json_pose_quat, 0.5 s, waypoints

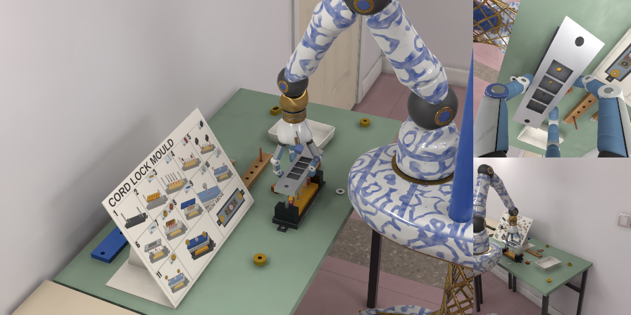R 371 64 120, -3 0 -100, 100 1 -3, 70, tips 0 -41 149, 35 24 147, -37 25 147. Base. Camera -243 1433 1209, 41 -71 -57, -88 -47 -5
{"arm": {"position": [0.371, 0.064, 0.120], "rotation": [0.011, -0.703, -0.711, 0.010], "gripper": 0.070, "thumb": [0.000, -0.041, 0.149], "index": [0.035, 0.024, 0.147], "middle": [-0.037, 0.025, 0.147]}, "base": [0.000, 0.000, 0.000]}

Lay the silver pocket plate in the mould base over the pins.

{"arm": {"position": [0.371, 0.064, 0.112], "gripper": 0.055, "thumb": [0.000, -0.019, 0.145], "index": [0.026, 0.011, 0.144], "middle": [-0.028, 0.010, 0.144]}}
